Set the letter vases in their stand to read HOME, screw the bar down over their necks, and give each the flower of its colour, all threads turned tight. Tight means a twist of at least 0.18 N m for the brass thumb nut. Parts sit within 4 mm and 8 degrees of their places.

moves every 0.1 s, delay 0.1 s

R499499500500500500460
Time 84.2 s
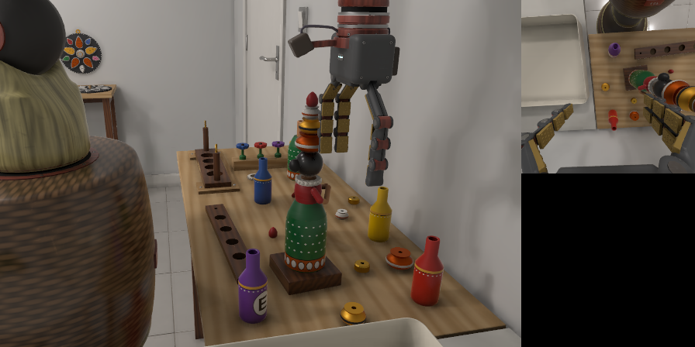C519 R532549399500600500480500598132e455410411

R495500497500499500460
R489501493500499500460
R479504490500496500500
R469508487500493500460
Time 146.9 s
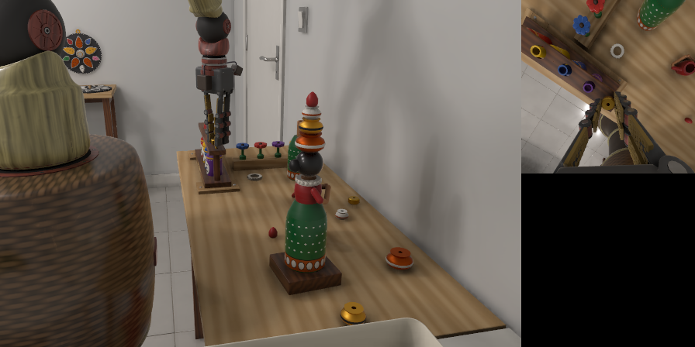C519 R471576539500600501578501438026e442426477

hold
R499500499
R500502499
R500502499
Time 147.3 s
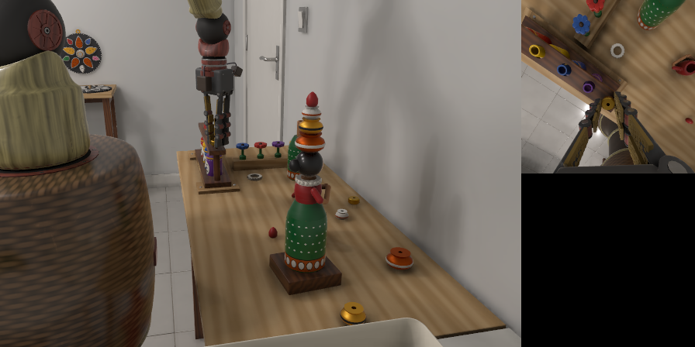C519 R471577539500600501578501438026e442426478

R499501499500502500500
R499500499500513500500
R499500499500526500500
R499500499500541500500
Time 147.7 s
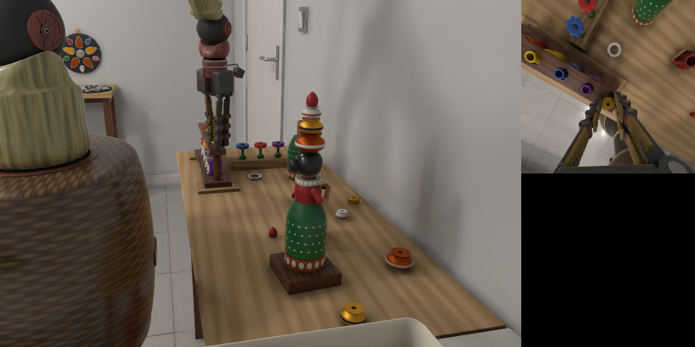C519 R471577539500600501564501424026e442426478

R499500499500553500500
R499501499500559500500
R499501499500560500500
R499501499500560500500
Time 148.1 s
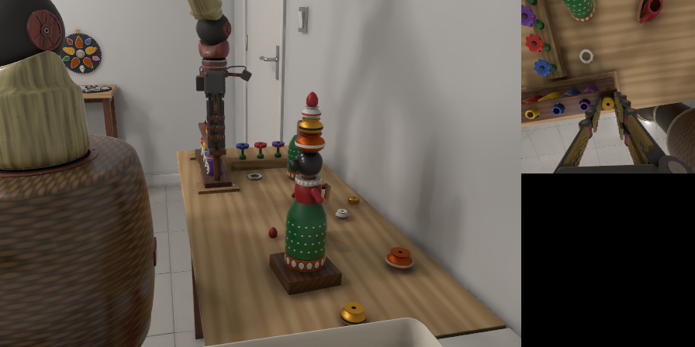C519 R471577539500600501487501401026e442426478

R499501499500560500500
R499501499500560500500
R499501499500560500500
R499501499500560500500
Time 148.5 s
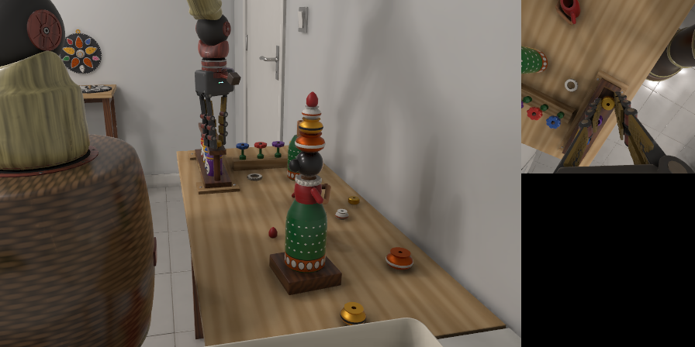C519 R471577539500600501414500448026e442426478

R499501499500560500500
R499501499500560500500
R499501499500560500500
R500501499500560500500
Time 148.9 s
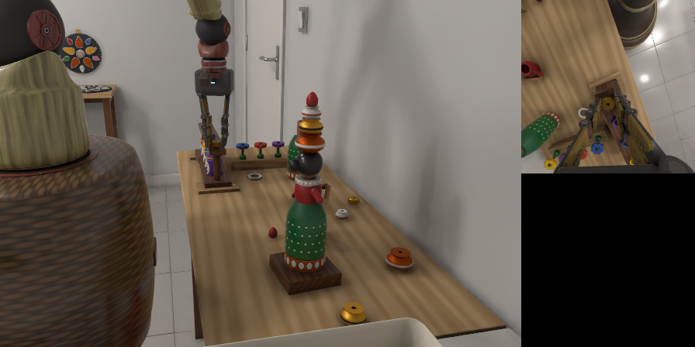C519 R471577539500600500406500535026e442426478

R500501499500561500500
R500501499500561500500
R500501499500560500500
R499501499500560500500
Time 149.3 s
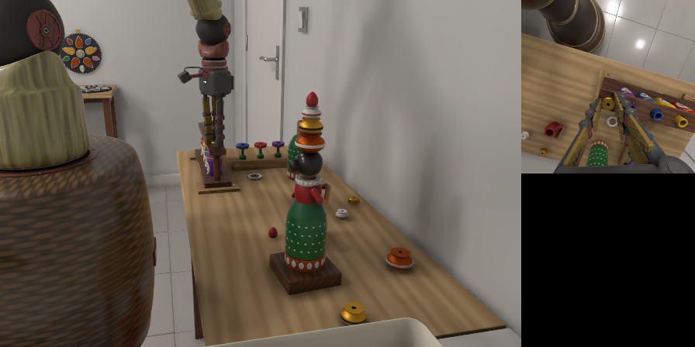C519 R471577539500600500469500595026e442427478

R499501499500560500500
R499501499500560500500
R499501499500560500500
R499501499500560500500
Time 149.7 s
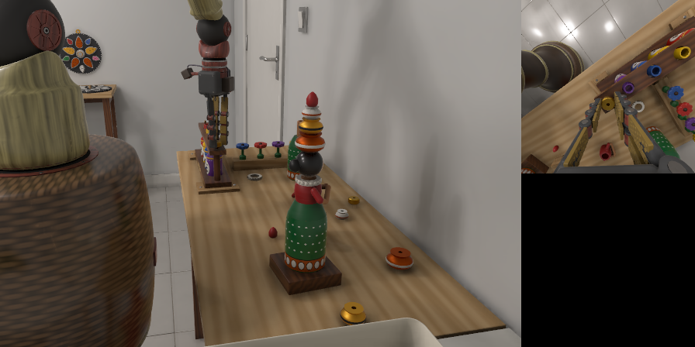C519 R471577539500600500555500584026e442427478

R499501498500560500500
R499501498500560500500
R499501499500558500500
R499501499500548500500
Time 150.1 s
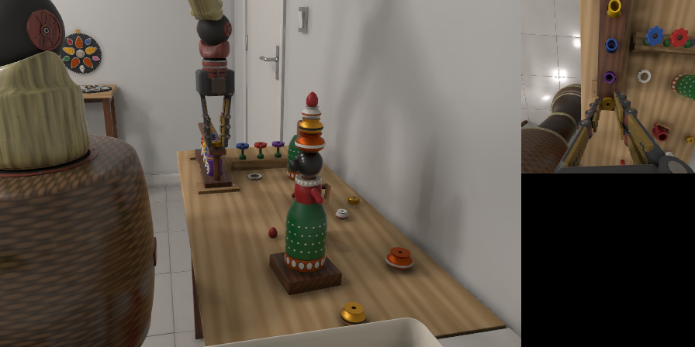C519 R471577539499600500599501511026e442427478

R499501499500535500510
R499501499500519500500
hold
hold
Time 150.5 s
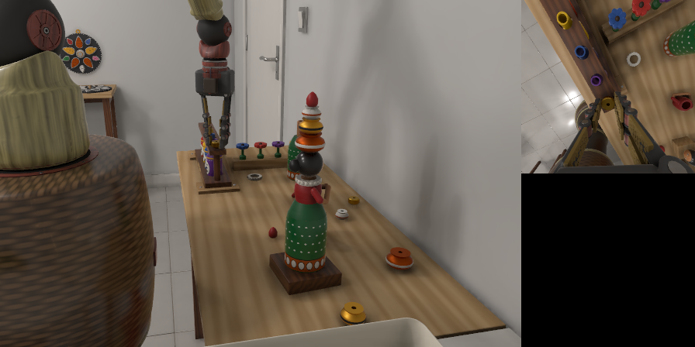C519 R471578539499600500598501478030e442427478

hold
hold
hold
hold
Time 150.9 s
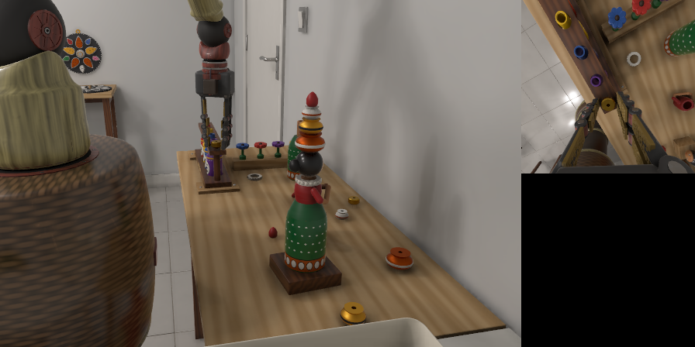C519 R471578539499600501598501478036e442427478

hold
R500498499500488499500
R500498499500474499500
R499498498500459500500
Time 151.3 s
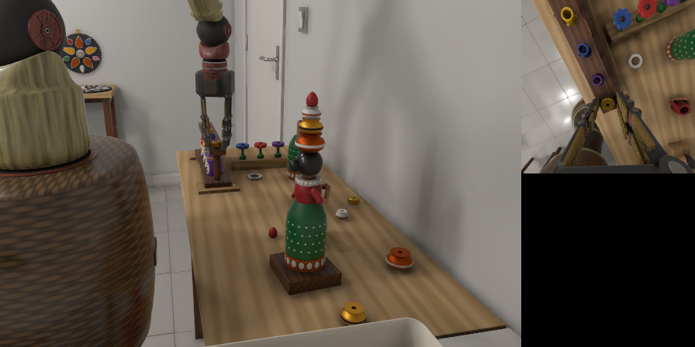C519 R471578539500600500600500497036e442427478

R499498498500447500500
R499498499500442500500
R499497499500441500500
R499497499500440500500
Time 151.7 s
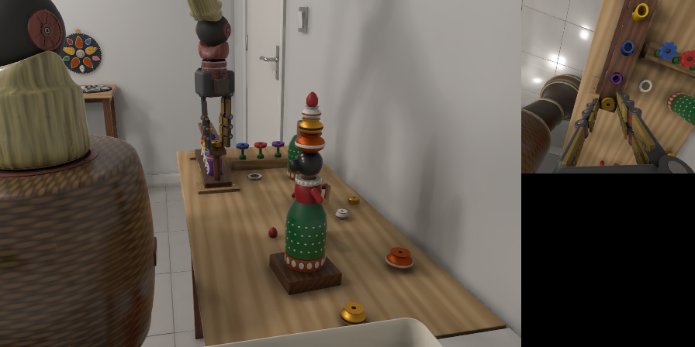C519 R471578539500600500569500572036e442427478

R499498499500440500500
R500498499500441500500
R500498499500441500500
R500498499500441500500
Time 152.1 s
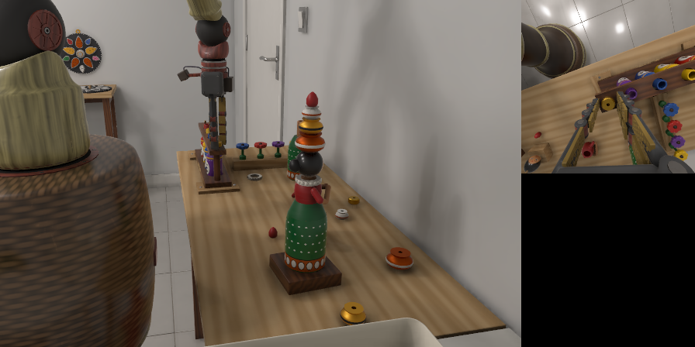C519 R471578539500600500486500599036e442426478

R499498499500441500500
R499498499500441500500
R499498499500440500500
R499498499500440500500
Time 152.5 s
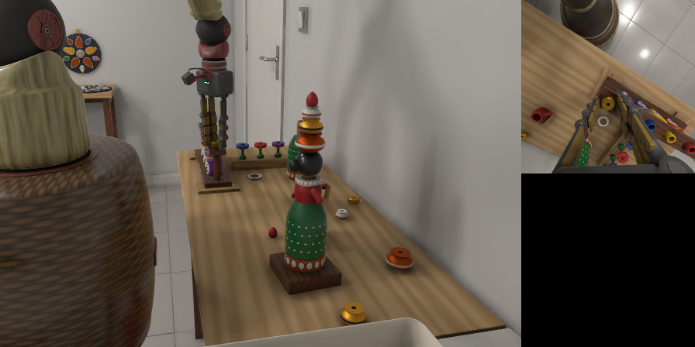C519 R471577539500600501414500551036e442426478

R499498498500441500500
R500498498500441500500
R500498499500441500500
R499498500500441500500
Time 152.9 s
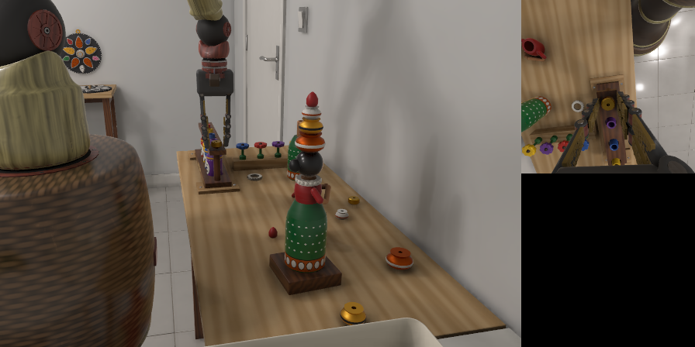C519 R471577539500600501406500465036e442426478

R499499499500441499500
R499499499500441499500
R499498499500441500500
R499498499500440500500
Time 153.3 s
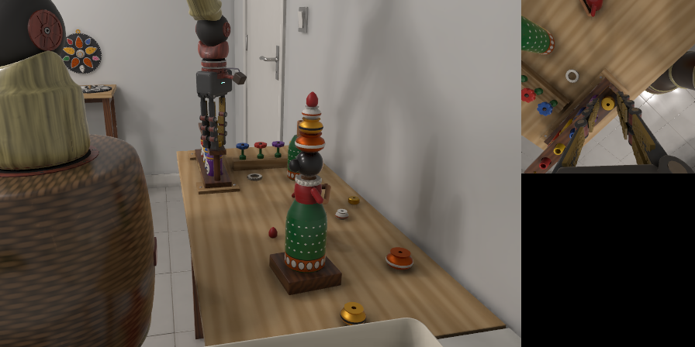C519 R471577539500600500469500405036e442426478

R499498498500440500500
R499498498500441500500
R500498499500443500500
R500498499500453500500
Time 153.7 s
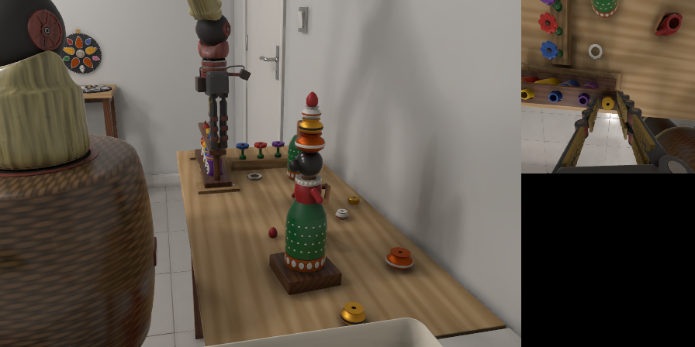C519 R471577539500600500554500416036e442426478

R499498499500466500464
R499498499500482500500
hold
hold
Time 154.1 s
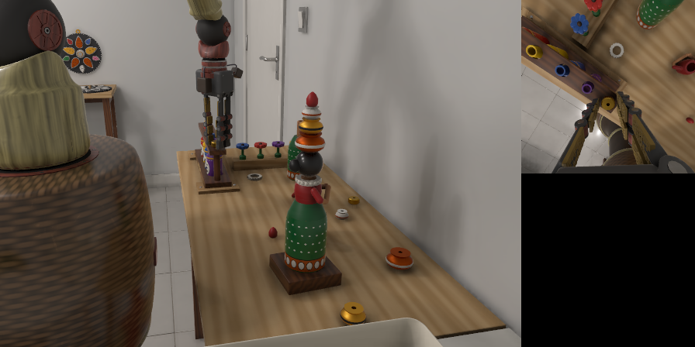C519 R471577539500600500578500437033e442426478

hold
hold
hold
hold
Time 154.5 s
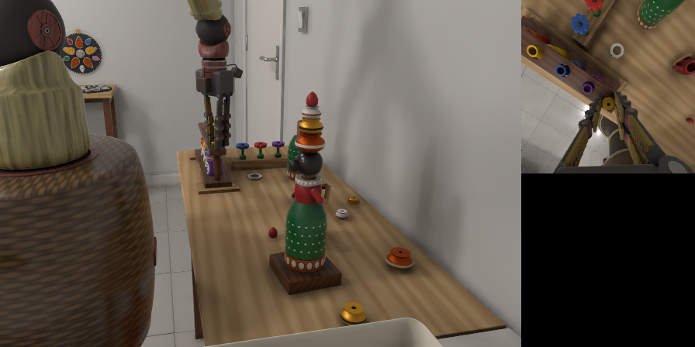C519 R471577539500600500577500437027e442426478

hold
hold
R499499498500512500500
R500499498500527500500
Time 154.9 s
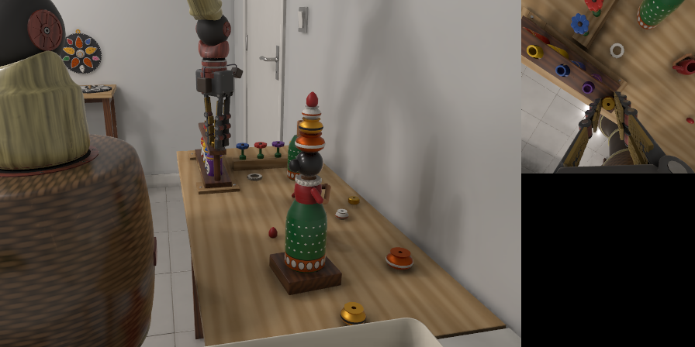C519 R471577539500600500573500431026e442426478

R500499498500542500500
R499499498500553500500
R499499498500559500500
R499499498500560500500
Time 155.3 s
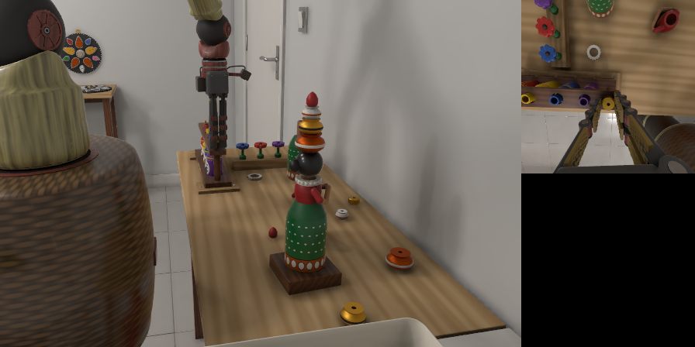C519 R471577539500600500507500400026e442426478

R499499498500559500500
R499499498500559500500
R499499498500560500500
R499499498500560500500
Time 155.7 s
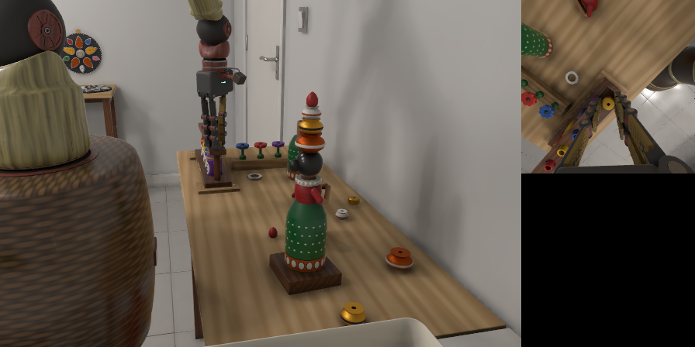C519 R471577539500600500427500432026e442426478

R499499498500559499500
R499499499500559499500
R499499499500560500500
R499499499500560500500
